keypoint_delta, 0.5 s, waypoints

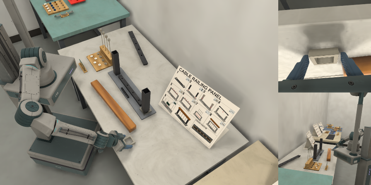R -72 1201 618, 54 76 35, -54 0 84, 68. Base. Camera 1220, 0 77 63, 100 0 0

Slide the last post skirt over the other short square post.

R500502500489500519514501480
